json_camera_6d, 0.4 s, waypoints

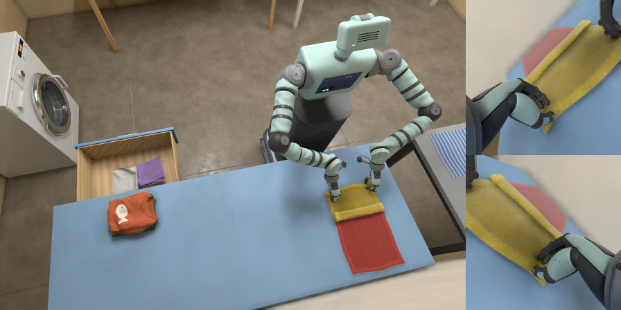R 490 196 1384, 6 43 90, 21 88 -43, 14, tips 13 28 103, 18 53 104, 4 56 104. L 674 152 1406, -7 46 89, -21 -88 43, 15, tips 13 -27 103, 18 -53 104, 3 -56 104. Base. Camera 2147, 0 -43 -90
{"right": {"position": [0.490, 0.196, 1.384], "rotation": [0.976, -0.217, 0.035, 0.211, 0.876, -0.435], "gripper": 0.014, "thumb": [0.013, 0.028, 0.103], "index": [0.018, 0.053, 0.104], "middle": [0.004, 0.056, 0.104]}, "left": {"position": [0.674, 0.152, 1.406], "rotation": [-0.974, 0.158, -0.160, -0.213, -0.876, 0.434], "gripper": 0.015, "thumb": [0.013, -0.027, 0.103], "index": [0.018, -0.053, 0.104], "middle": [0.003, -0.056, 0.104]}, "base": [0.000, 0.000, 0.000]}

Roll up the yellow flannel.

{"right": {"position": [0.492, 0.201, 1.384], "rotation": [0.975, -0.219, 0.031, 0.211, 0.874, -0.437], "gripper": 0.000, "thumb": [0.015, 0.040, 0.099], "index": [0.018, 0.045, 0.102], "middle": [0.004, 0.051, 0.103]}, "left": {"position": [0.675, 0.158, 1.406], "rotation": [-0.974, 0.158, -0.160, -0.213, -0.876, 0.432], "gripper": 0.000, "thumb": [0.015, -0.040, 0.099], "index": [0.017, -0.044, 0.102], "middle": [0.003, -0.051, 0.103]}, "base": [0.000, 0.000, 0.000]}
